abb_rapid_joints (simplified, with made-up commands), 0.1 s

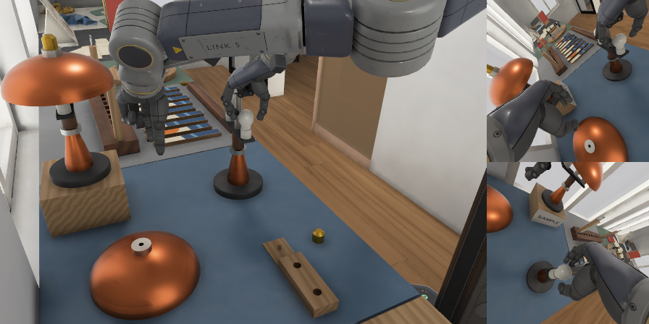R joints -10 55 -71 67 13 -90 72, 522 71 1005, -2 -17 -99, 100 -9 0, 42, tips 13 19 124, 24 76 125, 6 76 125, -10 42 59, -22 40 54. L joints 36 71 -74 34 102 -68 -72, 645 282 1033, 0 -1 -100, -50 86 0, 38, tips 16 -20 124, 23 -74 126, 7 -74 125, -10 -41 66, -21 -39 60. Torso joints 751. Base. Camera 379 851 1348, 16 -85 -51, -98 -19 0
T_ROB_R: MoveAbsJ [-9.8,54.9,-70.8,67.2,12.6,-90.1,71.7], v10, fine, tool0;
T_ROB_R: g_MoveTo 42.4;
T_ROB_R: Set_thumb [13.2,18.8,123.8];
T_ROB_R: Set_index [24.1,76.5,125.4];
T_ROB_R: Set_middle [6.1,75.9,125.0];
T_ROB_R: Set_ring [-10.0,41.8,58.9];
T_ROB_R: Set_little [-21.9,40.4,53.5];
T_ROB_L: MoveAbsJ [35.6,71.4,-74.2,33.8,102.2,-68.3,-71.8], v10, fine, tool0;
T_ROB_L: g_MoveTo 38.4;
T_ROB_L: Set_thumb [15.5,-20.2,124.0];
T_ROB_L: Set_index [23.3,-73.5,125.6];
T_ROB_L: Set_middle [6.7,-73.6,125.1];
T_ROB_L: Set_ring [-9.9,-40.5,66.1];
T_ROB_L: Set_little [-21.1,-38.7,59.6];
Set_torso [750.8];
Set_base [0.0,0.0,0.0];

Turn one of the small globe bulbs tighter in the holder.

T_ROB_R: MoveAbsJ [-9.8,55.0,-70.7,67.3,12.7,-90.2,71.6], v10, fine, tool0;
T_ROB_R: g_MoveTo 43.3;
T_ROB_R: Set_thumb [14.3,17.7,123.8];
T_ROB_R: Set_index [24.5,76.4,125.4];
T_ROB_R: Set_middle [6.1,76.4,124.9];
T_ROB_R: Set_ring [-10.0,41.2,63.1];
T_ROB_R: Set_little [-21.7,39.8,57.2];
T_ROB_L: MoveAbsJ [35.6,71.5,-74.1,33.5,102.3,-68.4,-71.8], v20, fine, tool0;
T_ROB_L: g_MoveTo 49.7;
T_ROB_L: Set_thumb [14.5,-13.2,124.0];
T_ROB_L: Set_index [23.3,-80.5,125.6];
T_ROB_L: Set_middle [6.7,-80.6,125.0];
T_ROB_L: Set_ring [-9.9,-40.6,66.2];
T_ROB_L: Set_little [-21.5,-38.7,58.9];
Set_base [0.0,-0.1,0.0];
